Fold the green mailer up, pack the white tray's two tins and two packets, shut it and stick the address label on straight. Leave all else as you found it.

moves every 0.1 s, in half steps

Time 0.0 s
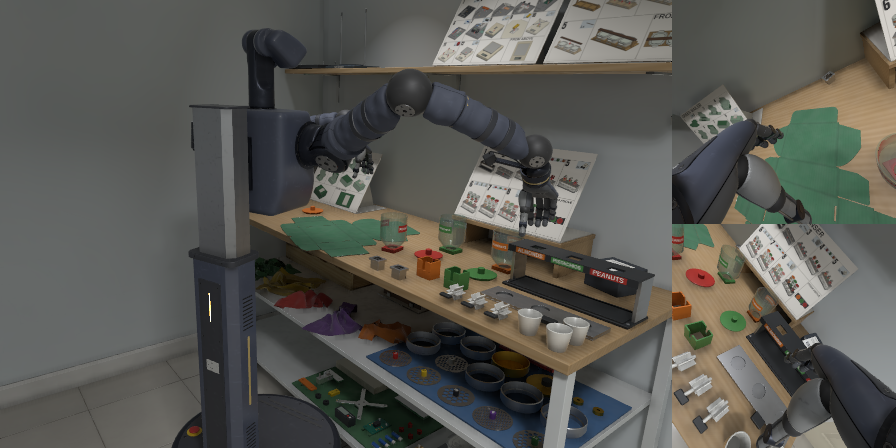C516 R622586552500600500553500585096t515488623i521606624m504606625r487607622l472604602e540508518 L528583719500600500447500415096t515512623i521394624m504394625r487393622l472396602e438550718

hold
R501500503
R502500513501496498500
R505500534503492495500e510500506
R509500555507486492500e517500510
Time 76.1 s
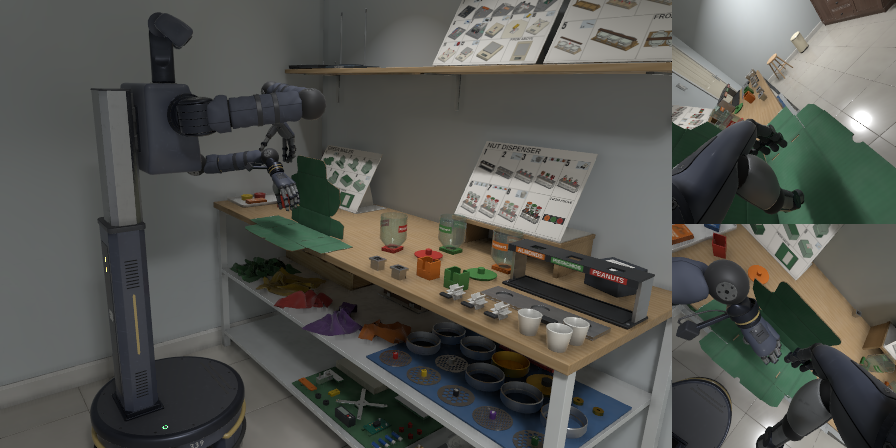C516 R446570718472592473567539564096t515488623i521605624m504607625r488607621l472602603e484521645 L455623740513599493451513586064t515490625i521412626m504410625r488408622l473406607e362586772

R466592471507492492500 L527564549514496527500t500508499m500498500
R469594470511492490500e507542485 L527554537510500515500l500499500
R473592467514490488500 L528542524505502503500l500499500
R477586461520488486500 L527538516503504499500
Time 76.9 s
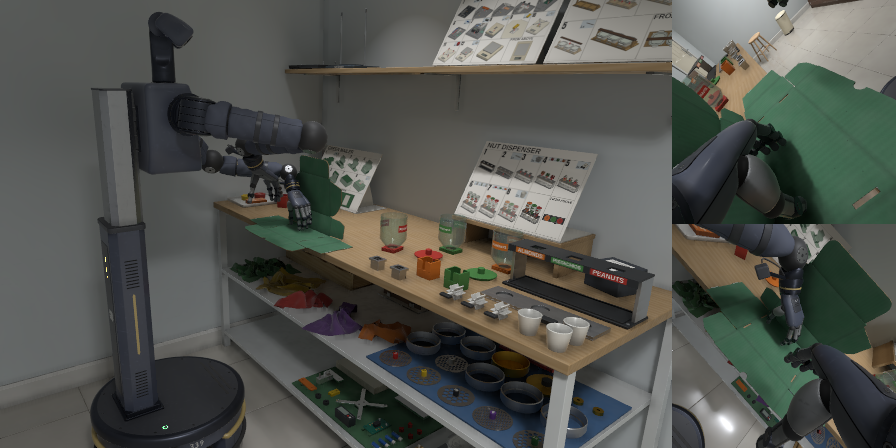C516 R437608702495600497559506580096t515488623i521605624m504607625r488607621l472604603e485545631 L464643751501600500451500587075t515498624i521409625m504408625r488408622l473406608e378583765

R486574457528488480500e487566441 L497524501
R489574456528488480500e480566437 L497520501
R492574458529486483500
R492576463529486483500e459570413
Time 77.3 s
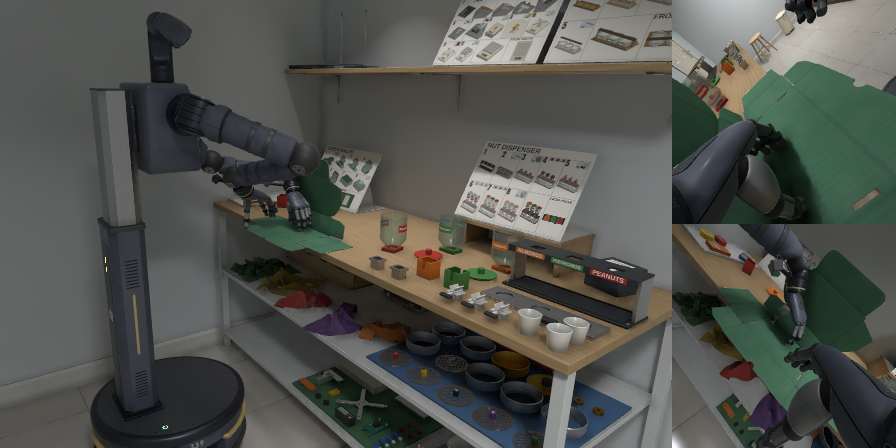C516 R434625693509598518550480584096t515488623i521605624m504607625r488607621l472604602e481559617 L464644750502600500451501587075t515499624i521409625m504409625r488408622l473406608e379583764

R493580465529488483500e448572408 Lt500499501m499498501
R496588476529490483500e448566436 L496520502i500499500
R497596493529490483500e447568464 Lm499497501
R498602508530492485500e448570494
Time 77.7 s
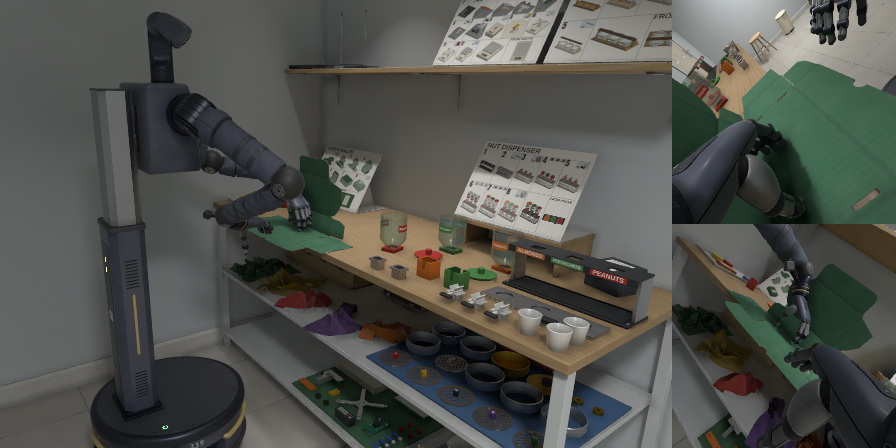C516 R433644688519590540538456581096t515487623i521605624m504607625r488607621l472604602e469574602 L464643750502600500451501587074t515499625i521409625m504410625r488408622l473406608e379583764

R496600514529494487500e454566522 Li501498500
R498580515522494490500 Lm499496501
R498556511516496493500
R501528505
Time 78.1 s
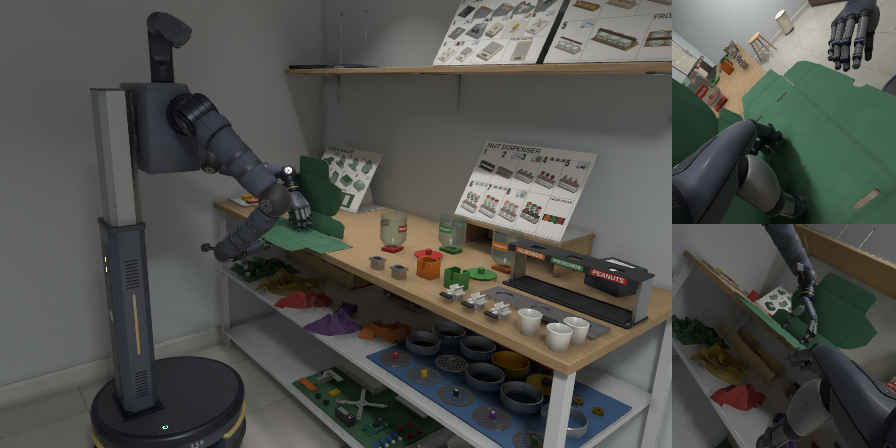C516 R432661691524579556531439573096t515487623i521605624m504607625r488607621l472604602e461586607 L464643750502600500451500587075t515498625i521408625m504409625r488408622l473406608e379583764

R502510504503500499500
Lm499495502
Lt499499500
hold
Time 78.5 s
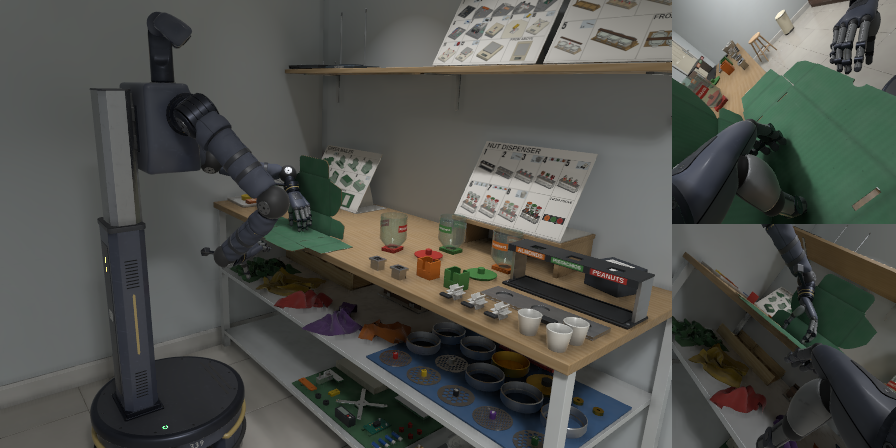C516 R432662691524578557530438572096t515487623i521605624m504607625r488607621l472604602e460587608 L464643750502600500451501587075t515498625i522407625m504409625r488408622l473406608e379583764

Li500501500m498495501
R505500503 Lm498494501
hold
R505500503
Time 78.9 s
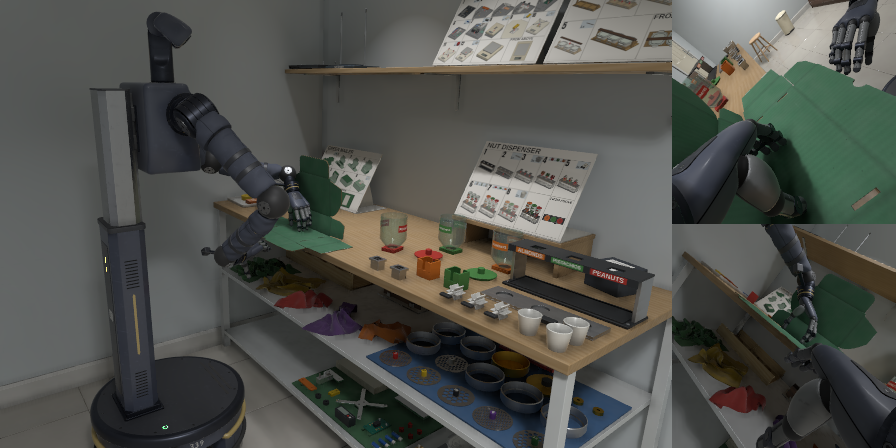C516 R432662691524579557530438572096t515487623i521605624m504607625r488607621l472604602e460587608 L464643750502600500451501587075t515498625i522408625m504409625r488408622l473406608e378583764

L499522502501500503500
hold
Lm498493501
Lt499499499
hold
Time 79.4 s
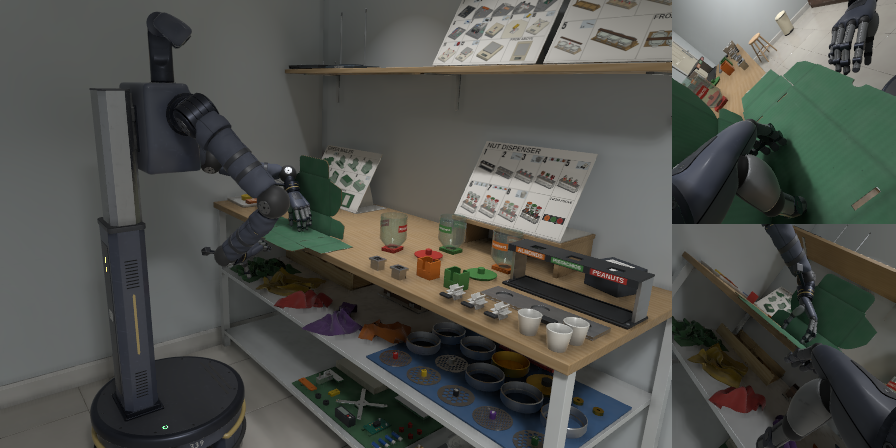C516 R432662691524579557530438572096t515487623i521605624m504607625r488607621l472604602e460587608 L464643750502600500451501587075t515498624i522408625m504409625r488408622l473406608e379583764

hold
Lt499499500
Lm498493501
hold
Lt499499501
hold
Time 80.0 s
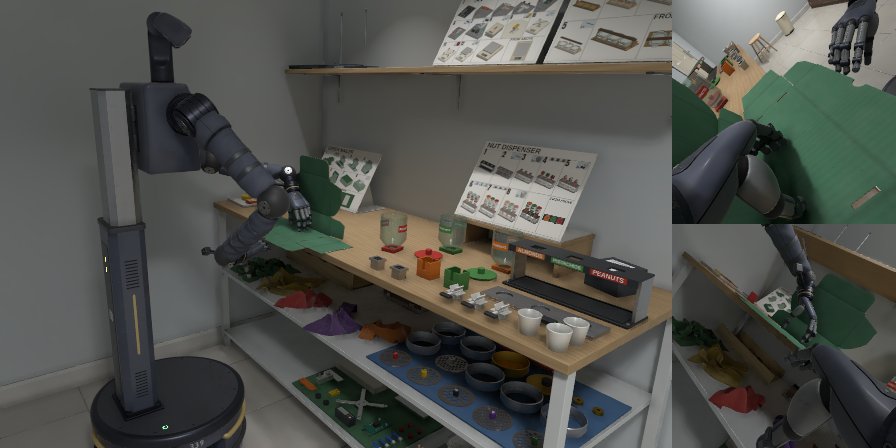C516 R432662691524579557530438572096t515487623i521605624m504607625r488607621l472604602e460587608 L464643751502600500451501587075t515498624i522408625m504409625r488408622l473406608e379583764

Lm498492501
R503502502 Lm499492501
R517500515500502500500
R535498531500504500500
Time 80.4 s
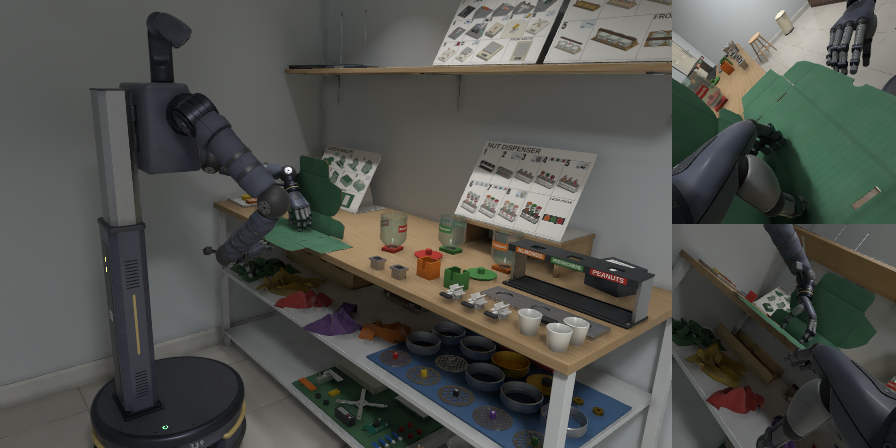C516 R433662692525578557531438572096t515487623i521605624m504607625r488607621l472604602e460587608 L464643751502600500451501587075t515498625i522408625m504408625r488408622l473406608e379583764

R538492534499506502500 Lt499500500
R532484528496506502500e515490514
R519468519495508501500e517484503
R505452510493508503500e515480490
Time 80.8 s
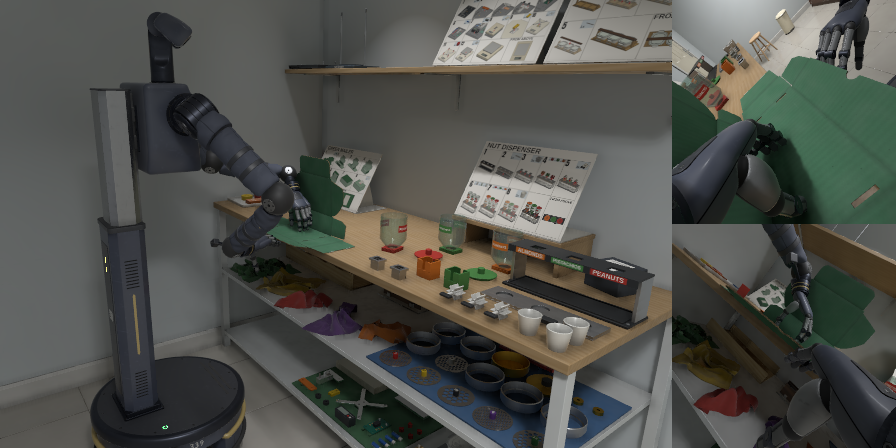C516 R439657697527580553536441572096t515487623i521605624m504605626r488605622l472604602e463585610 L465643751502600500451501587075t516498625i522408625m503408625r488408622l473406608e379583764

R500442507490508505500r499503499e517476487
R505440510486510508500e521472492 Lm501493501
R514440515482510510500m500503499r499504499e524470498 Lt498501500
R521442520480508509500r500505499e528468503
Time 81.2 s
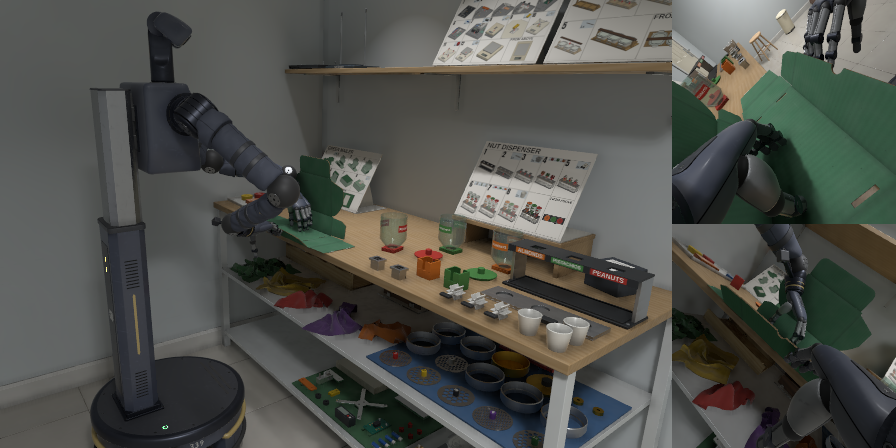C516 R440645699524588541545452576096t515487623i521605624m504606625r487605622l472603603e467579608 L465643751502600500451501587075t516498625i522408625m503408625r488408622l473406608e379583764

R526446523479506511500e531464511
R531450526478504513500m499502500e534456518 Lm502493502
R540458531477504512500r500503498l499502499
R547468535476504513500 Lt497502500
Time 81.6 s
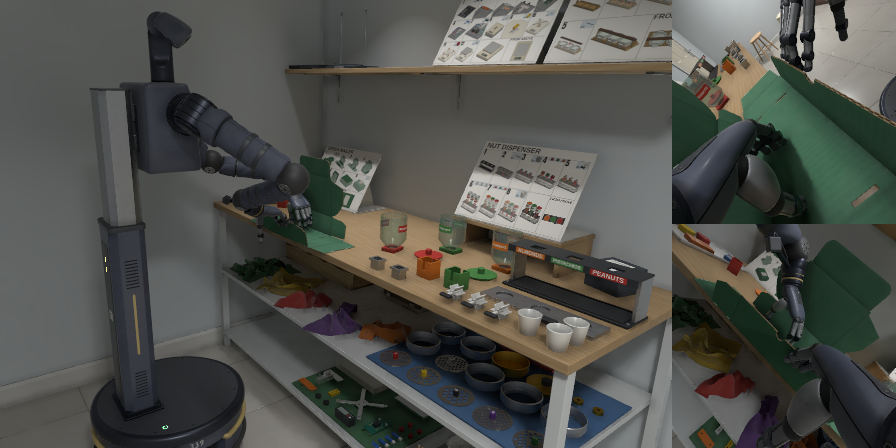C516 R446636704516595525551470580096t515488623i521605624m504607625r488605622l472604602e474571612 L465643751502600500450501587075t516497625i522408625m503408626r488408622l473406608e379583764

R549478539475504515500r499505498l500501500 L494522499
R551488540475504515500e529456545 Lt497502499
R554500539477502514500m501500500r498507498e524458545 Lt498503499m502494500
R552512538481500512500m500499500r498508498e516470540 Lt499497500i499503500m501499500
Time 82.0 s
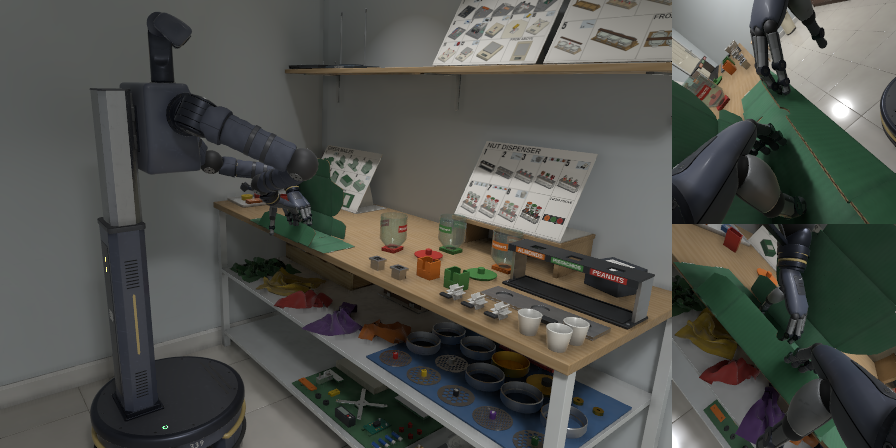C516 R456634711505600508555491583096t515488623i521605624m504607625r488605622l472605602e480562621 L465643751503600500450502587076t515498624i522408625m504407626r488408622l473406608e378583764

R536518526489500507500r498508498e507486527 Lt500491501i499505501m500503500
R517522510 Lt501492501i500503500m500503500
R511522502m500502500r498509498 Lt501494500i500501500
R511520502r498510497 Lt501496500m501502500
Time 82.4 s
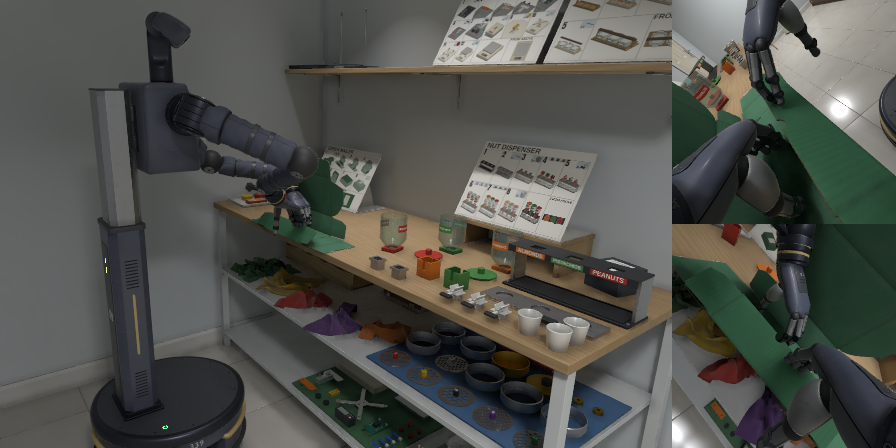C516 R458636713505600506555492583096t515488623i521605624m504605625r488604622l472605602e480561624 L464643750502600501451501587073t513497624i520410625m503408625r488408622l473406608e379583764

Rm500503500r498510497 Lt502497500i501500500m501501500
R511518502r498511497 Lt501498500i501499500
Rr498512497
Rm500504500 Lt501499500
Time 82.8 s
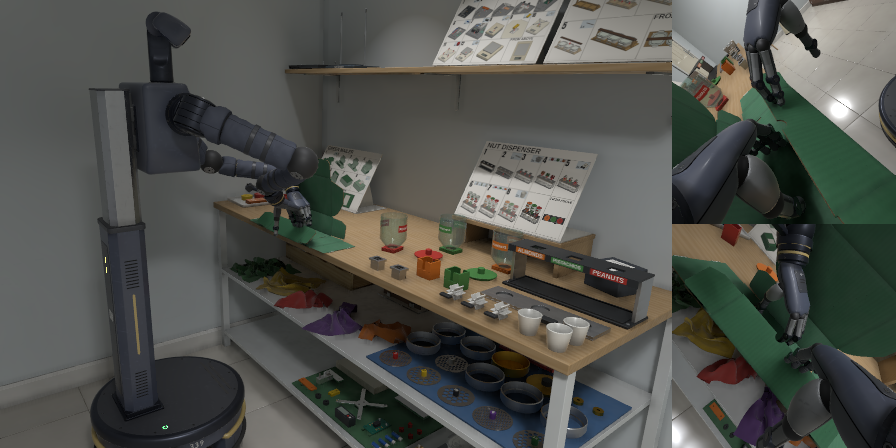C516 R458636713505600507555491583096t515487623i521605624m504605625r488604622l472605602e480561624 L464644750502600500451501587074t514498624i520410625m503408625r488408622l473406608e379583764

Rr498512497
Rr498513496 Li501499500
R510518503
hold
R511518504494500506500r498513496
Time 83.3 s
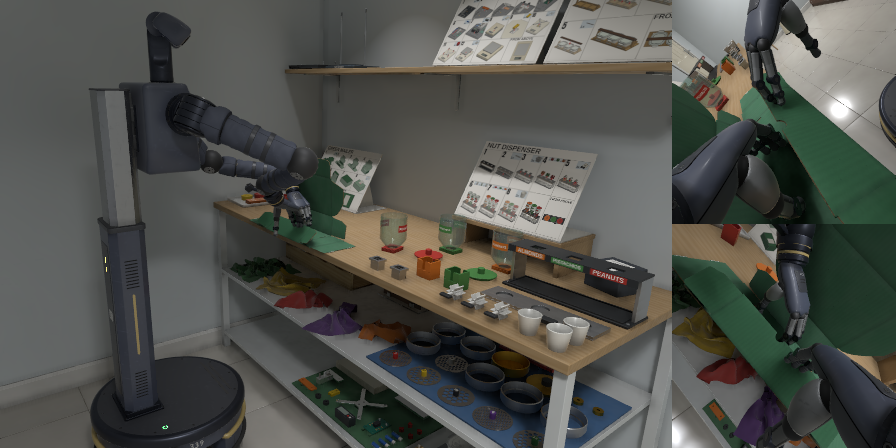C516 R458636713506600507555491583096t515487623i521605624m504606625r487605622l472605602e480561624 L465644751502600500451501587074t514498624i520410625m503408625r488408622l473406608e379583764

Rr498513495
Rm500503500
Lt502499501
hold
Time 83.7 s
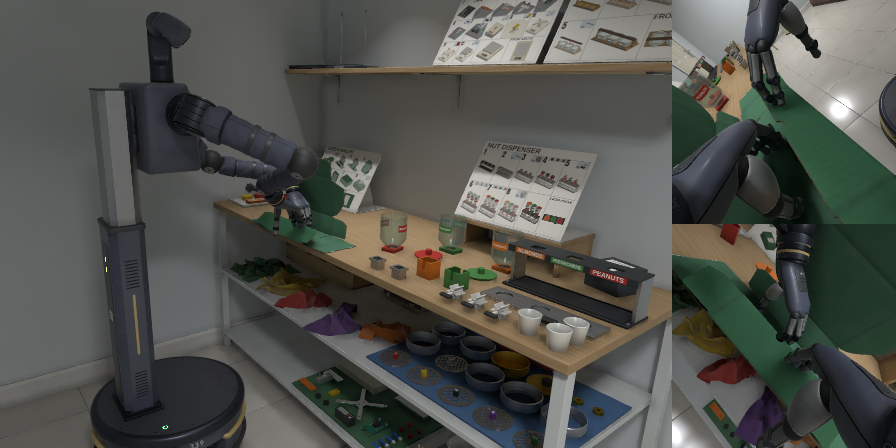C516 R458636713505600507556492583096t515487623i521605624m504607625r487607621l472605602e480561624 L465644750502600500451501587074t513498624i520410625m503409625r488408622l473406608e379583764

Rr499512496
R511518502
Rm501502500r499511496
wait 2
Rm500501501
hold
Rm500500501r499510497
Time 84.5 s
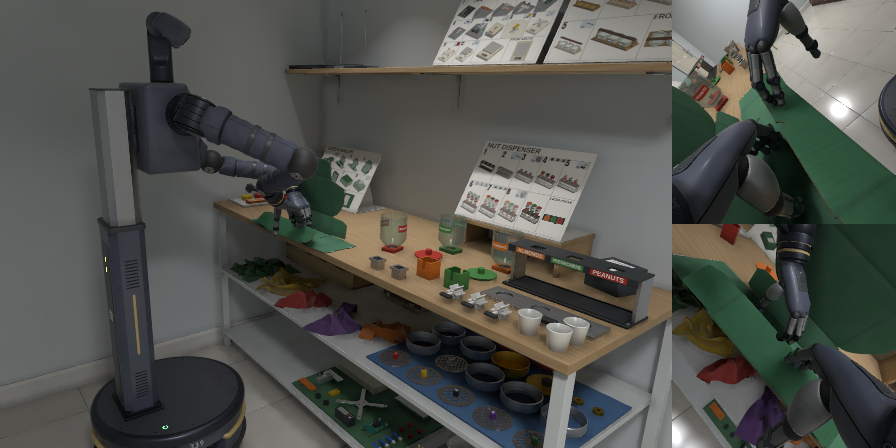C516 R458636713505600507556491583096t515487623i521605624m504608625r487608621l472605602e480561624 L465643750502600501451501587074t513498624i520410625m503409625r488408622l473406608e379583764

R510518503
hold
Rr499510496
Rm500500501
Rr499509496
R508518502m500499501
hold
hold
Rm501500501
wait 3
Rm501499502r500509497
hold
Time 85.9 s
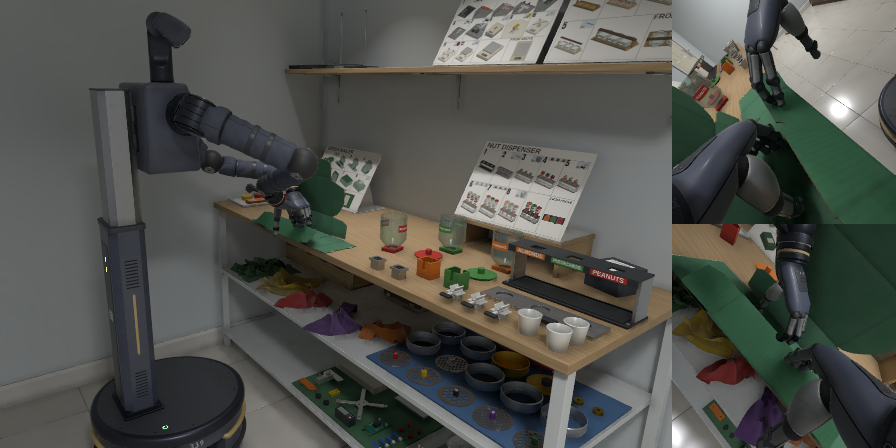C516 R458636713505600507556491583096t515487623i521605624m504606625r488608621l472605602e480562624 L465643750502600501451501587074t513498624i520410625m503409625r488408622l473406608e379583764

R508520502
Rr499508498
Rr499507498
hold
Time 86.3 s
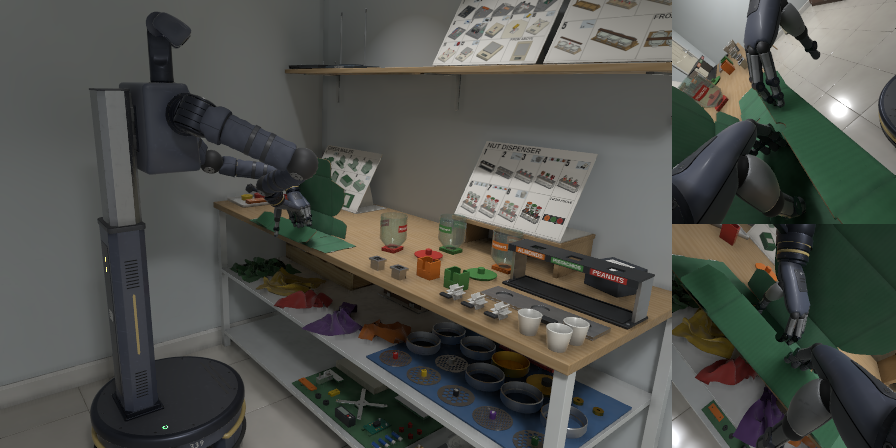C516 R458636714506600507556491583096t515487623i521605624m504606626r488609621l472605602e480562624 L465643750502600501451501587074t513498624i520410625m503409625r488408622l473406608e379583764

Rr499506498
Rm501500500
Rr499505498
hold
R507520500m500501500
Rr499504499
hold
Rr498503500
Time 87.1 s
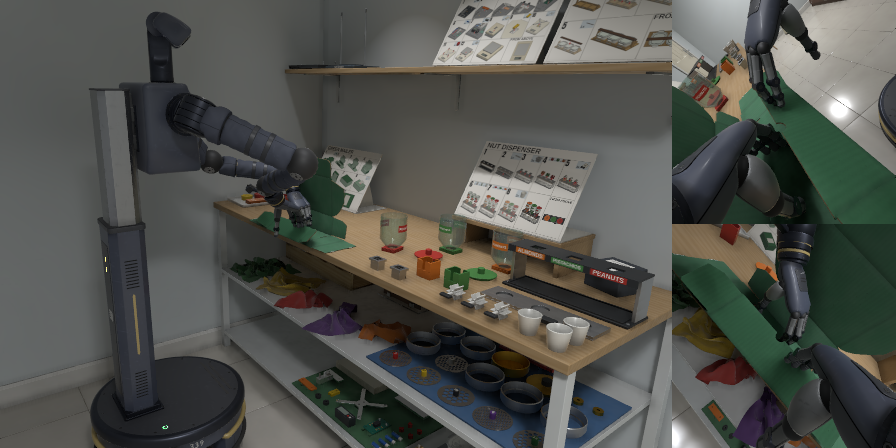C516 R458637714506600507555491583096t515487623i521605624m504606625r488609621l472605602e480562624 L465643750502600501451500587074t513498624i520410625m504409625r488408622l473406608e379583764

R506520501r498502500
hold
R507520500r499501500
Rm500501500
hold
Rr499500500
Rm500502500
R507522500r499499501
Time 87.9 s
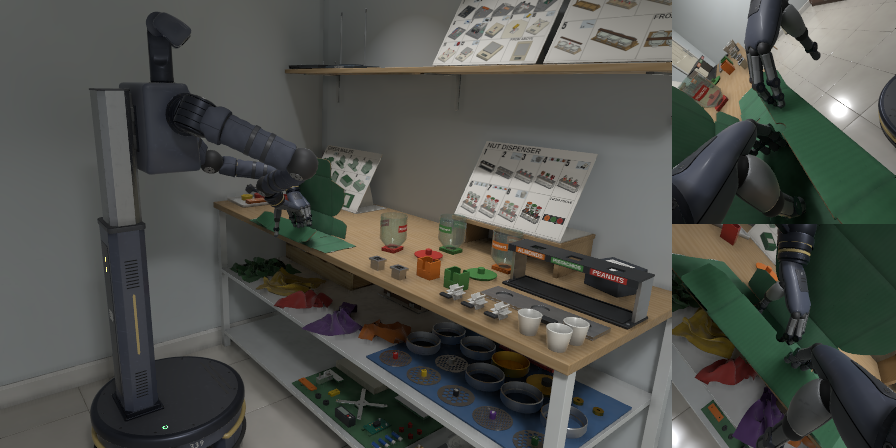C516 R458637714506600507555491583096t515487623i521605624m504606625r487609621l472605602e480562624 L465643750502600501451501587074t514498624i520410625m504409625r488408622l473406608e379583764

hold
Rr499499501
Rr499498501
hold
hold
Rr500497501
Rm500503499
hold
R505522499r500496502
Rm500504500
hold
Rr500495502
R505524499
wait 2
Rr500494502
hold
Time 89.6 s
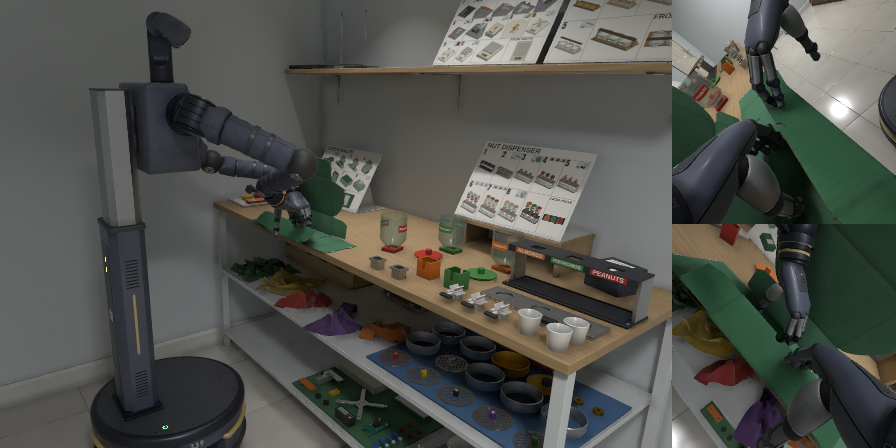C516 R459637714507599508555490583096t515487623i521605624m504606625r487608621l472605602e480562624 L465643750502600501451500587074t513498624i520410625m504409625r488408622l473406608e379583764

hold
Rm500504499
Rr500493502
Rm500505499
R505526499
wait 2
Rr501493502
hold
Rm501506500r501492502
hold
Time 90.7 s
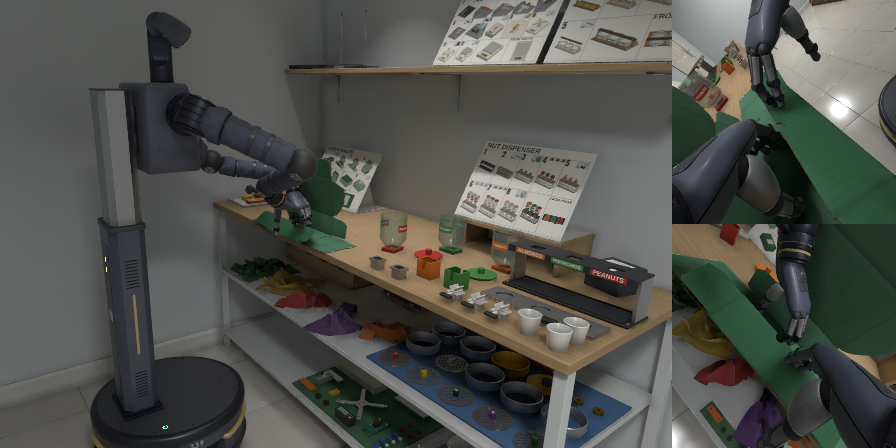C516 R459637714507599508555490583096t515487623i521605624m504606624r488602623l472605602e480562624 L465643750502600501451500587074t513498624i520410625m504409625r488408622l473406608e379583764

R507524497r500501500
Rr499505499
Rr499506499
R505526499
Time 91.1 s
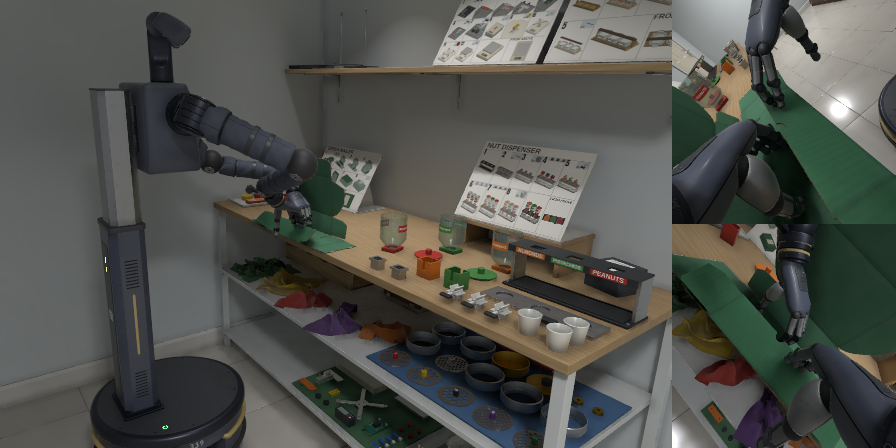C516 R459637714506599508555490583096t515488623i521605624m504607624r488604623l472605602e480562624 L465643750502600501451500587074t513498624i520410625m503409625r488408622l473406608e379583764

Rr500504499
hold
Rm501504502r500504498
hold
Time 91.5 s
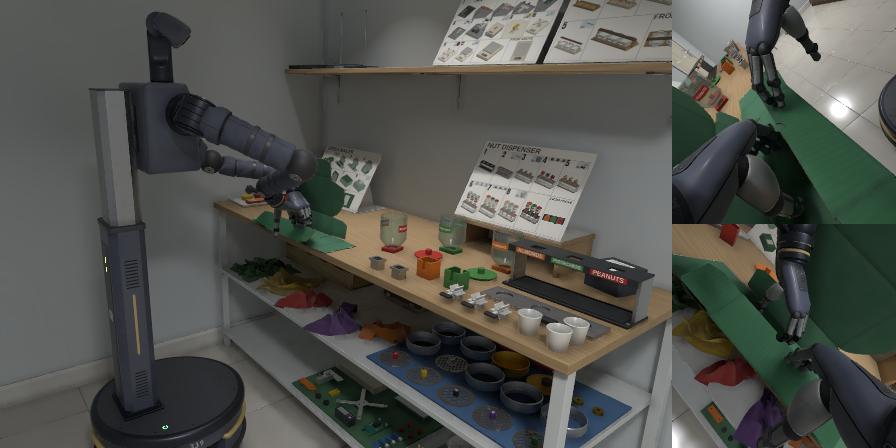C516 R458637714506599508555490583096t515488623i521605624m504607625r488607622l472605602e479562624 L465643750502600501451500587074t513498624i520410625m504409625r488408622l473406608e379583764

Rm501504502r499504498
Rr499500500
Rr500499501
R504524498
R496504491494500506500
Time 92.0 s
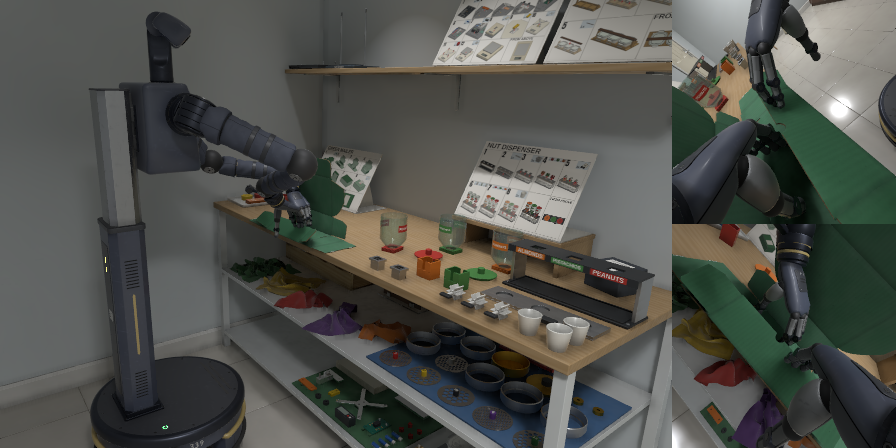C516 R458637714506599508555489583096t515487623i521605624m504607626r487608621l472605602e480562624 L465643750502600501451501587074t513498624i520410625m504409625r488408622l473406608e379583764

R484480481499500502500r500499500
R465476469507500497500m500502500e498500476
R449484460511500493500m500501499e491514472
R442498456510500495500m500500499e484528472
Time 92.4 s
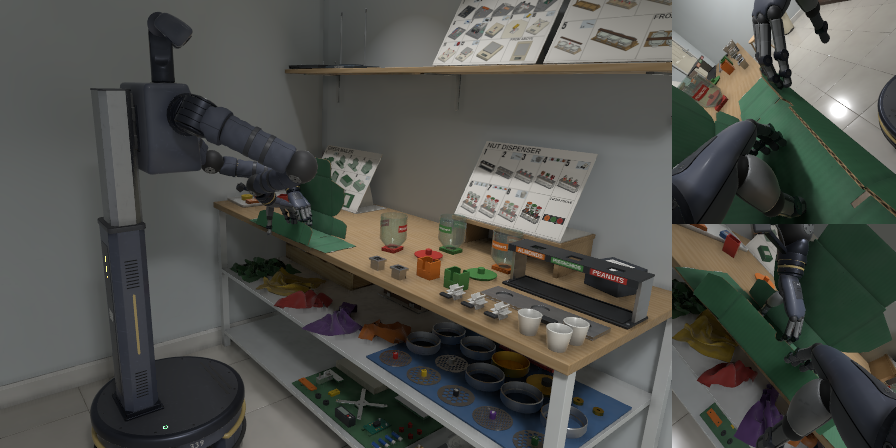C516 R451632708510599514555483582096t515487623i521605624m505610626r487607621l472605602e479564618 L465643751502600500451500587074t514498624i521410625m504409625r488408622l473406608e379583764

R445508455507500497500m499497499e483530471
R483502443503502507500e491498441
R527490428502504515500m499497500e499456404
R551484419502504520500e498428387
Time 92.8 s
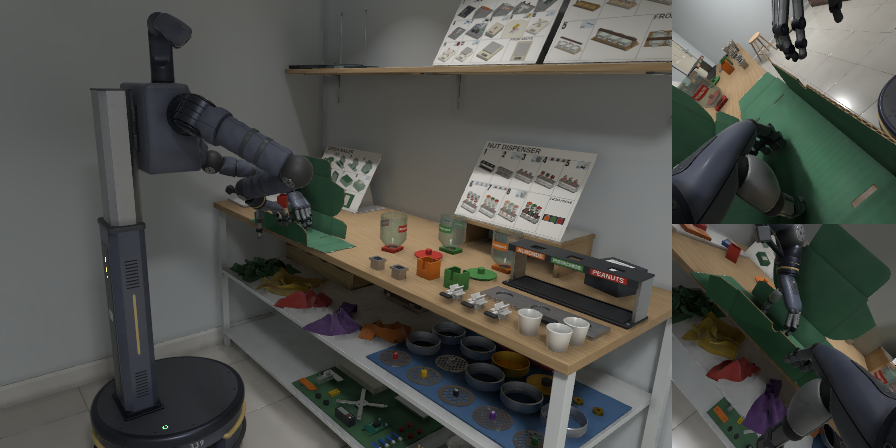C516 R447632695507598518557481580096t515487623i521605624m504607625r487607621l472605602e477563605 L465643751502600500451500587074t514498624i521410625m504409625r488408622l473406608e379583764

R554484418501504522500m500499500
R558484423501506522500
R564486429500508523500
R574488439501506526500
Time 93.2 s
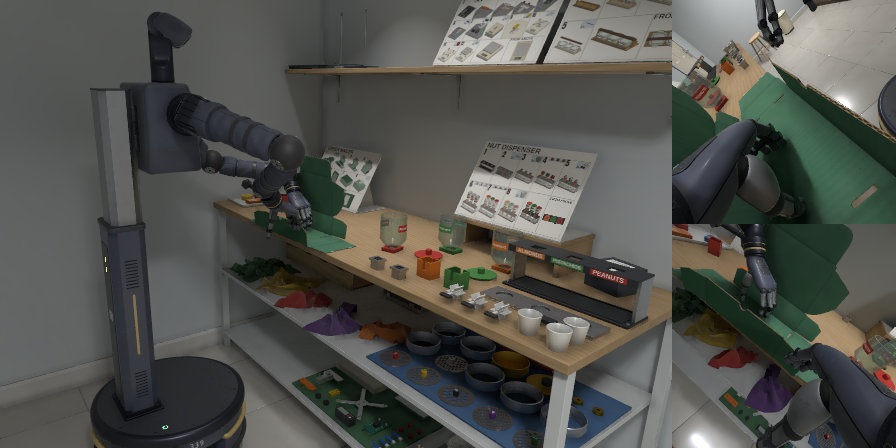C516 R459628677491598519563491577096t515487623i521605624m504606625r487607621l472605602e471546581 L465643751502600500451500587074t514498624i521410625m504409625r488408622l473406608e379583764

R585492455500506528500
R591496489499506525500
R591498527498504520500e533470538
R587502550496502514500e551470570
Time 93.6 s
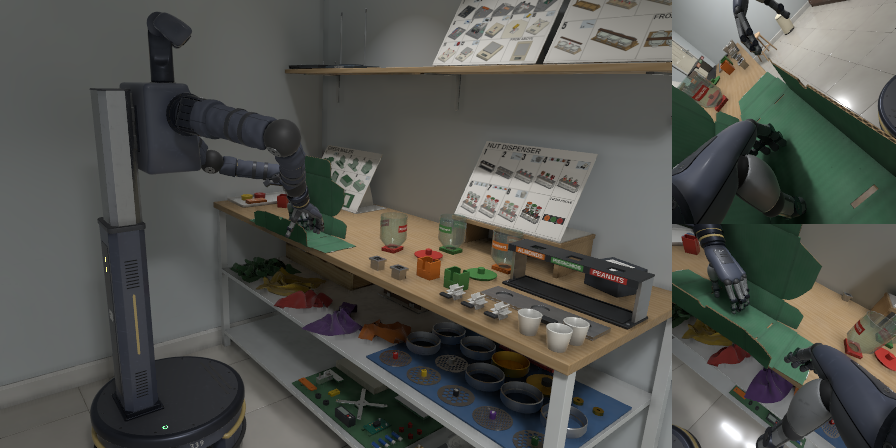C516 R477626674474595519566503575096t515487623i521605624m504606625r487607621l472605602e472537579 L465643750502600500451501587074t514498624i521410625m504409625r488408622l473406608e379583764

R583504557494500510500e550472579
R566504546493500508500e535486566
R547502535497502505500e522494546
R525502520e511500525
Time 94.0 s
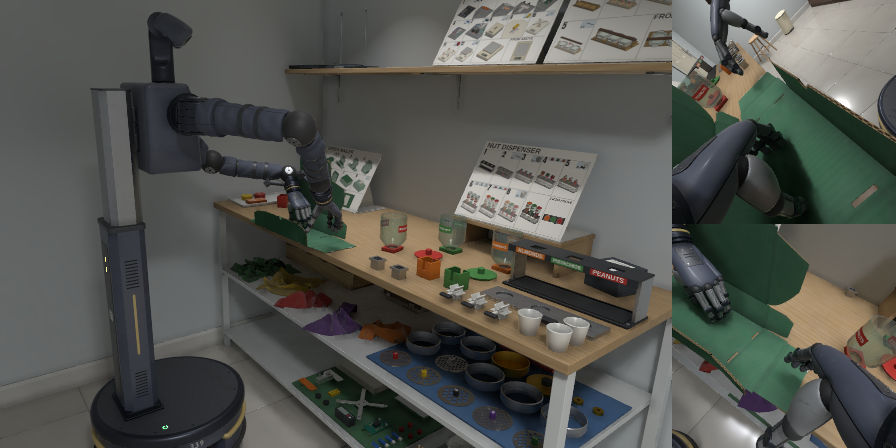C516 R491627684469594516566509574096t515487623i521605624m504606625r487607621l472605602e480533593 L465643751502600500451500587074t514498624i521410625m504409625r488408622l473406608e379583764

Re503500507
hold
hold
hold
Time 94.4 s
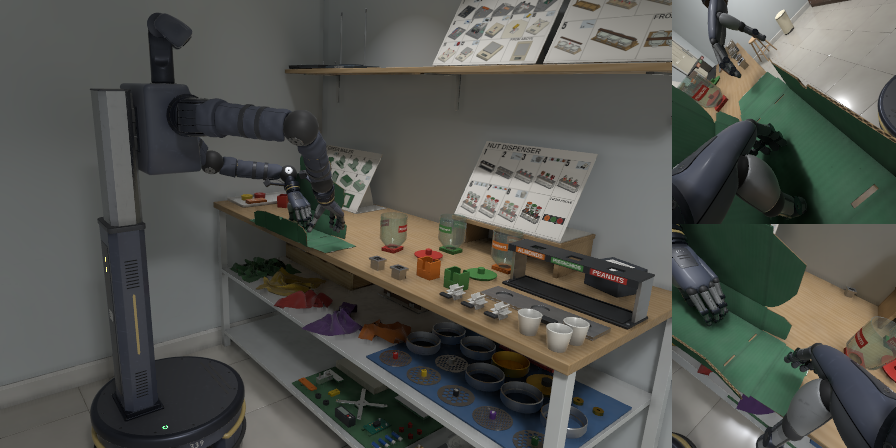C516 R492627684469594517567509574096t515487623i521605624m504606625r487607621l472605602e480533594 L465643751502600500451500587074t514498624i521410625m504409625r488408622l473406608e379583764

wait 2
R502504501
hold
R501502503
hold
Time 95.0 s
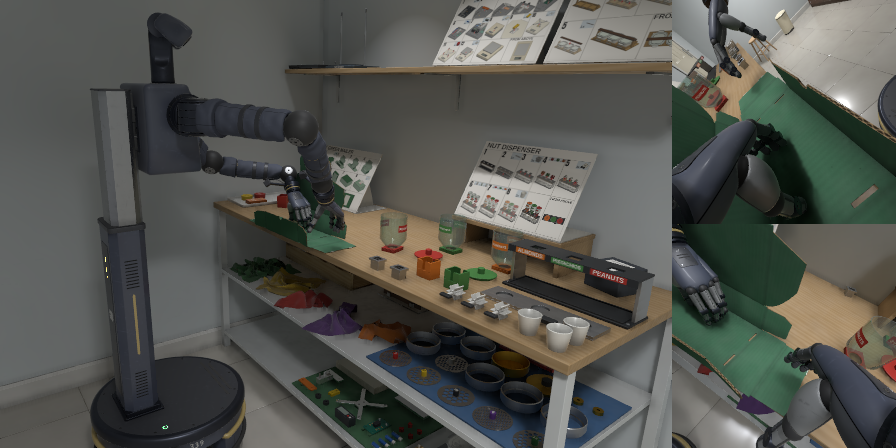C516 R492627684469594517567509574096t515487623i521605624m504606625r487607621l472605602e480533594 L465643751502600500451501587074t514498624i521410625m504409625r488408622l473406608e379583764

hold
R502502501
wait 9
Re497508493
Re490528482
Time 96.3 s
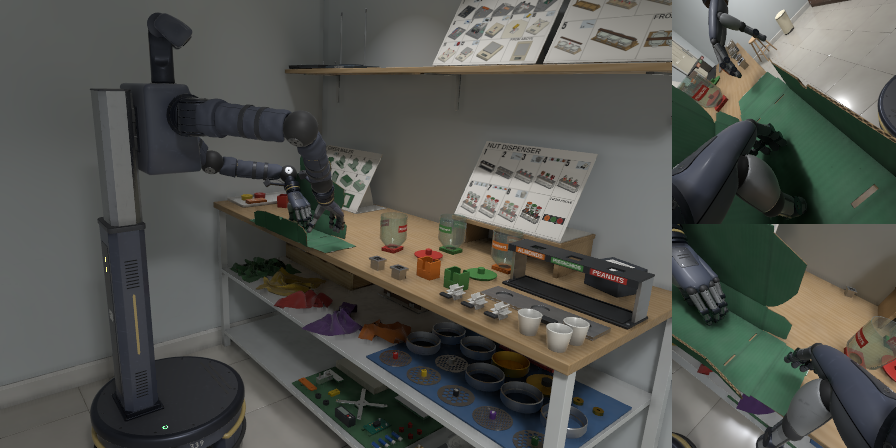C516 R492627684469594517567509574096t515487623i521605624m504606625r487607621l472605602e480534594 L465643751502600500451501587074t514498624i521410625m504409625r488408622l473406608e379583764

Re486538477
Re486536480
Re487534483
Re486534485
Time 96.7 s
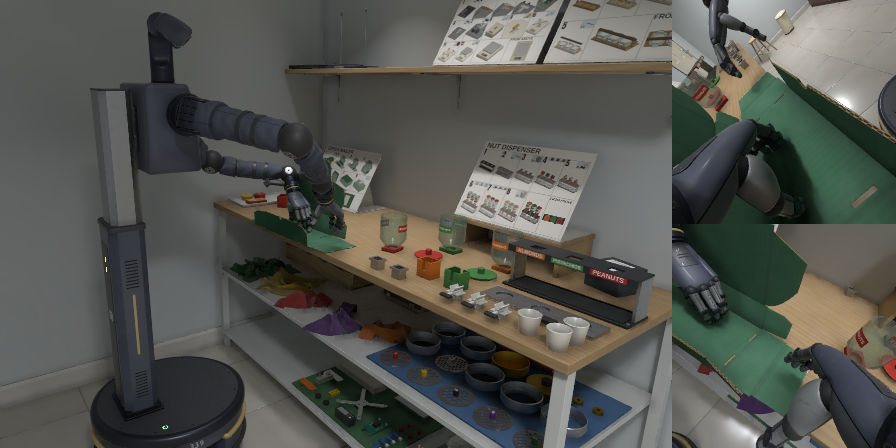C516 R492627684469594516567509574096t515487623i521605624m504606625r487607621l472605602e477542589 L465643750502600500451501587074t514498624i521410625m504409625r488408622l473406608e379583764

Re484534484
Re484538488
Re484536488
Re483536490
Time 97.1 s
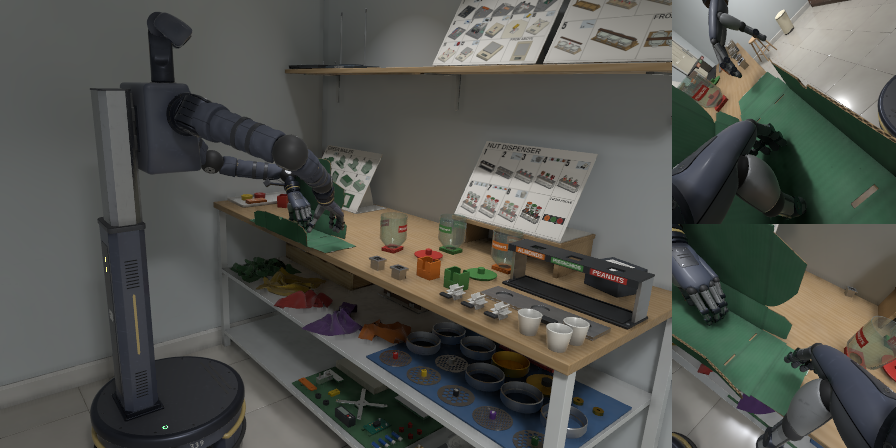C516 R492627684469594516567509574096t515487623i521605624m504606625r487607621l472605602e474550586 L465643750502600500451501587074t514498624i521410625m504409625r488408622l473406608e379583764

Re482538491
Re483536494
Re481538493
Re480540495
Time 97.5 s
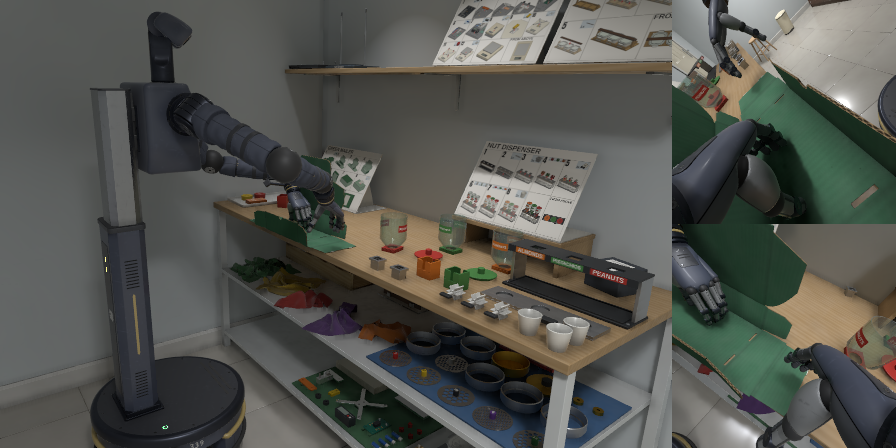C516 R492627684469593517567509574096t515487623i521605624m504606625r487607621l472605602e470558584 L465643750502600500451501587074t514498624i521410625m504409625r488408622l473406608e379583764

Re478542498
Re477544500
Re473546502
Re471550506
